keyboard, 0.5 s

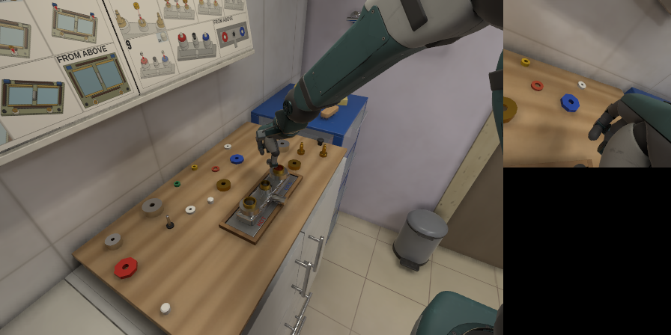R 31 424 589, -7 100 -3, -35 0 94, 21, tips 17 22 107, 17 72 108, 6 43 73. Base. Camera 553, -1 61 80, 100 2 0

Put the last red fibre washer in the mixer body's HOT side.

> a93 f31 w37 i1 q10 l2 middle 0 0 1
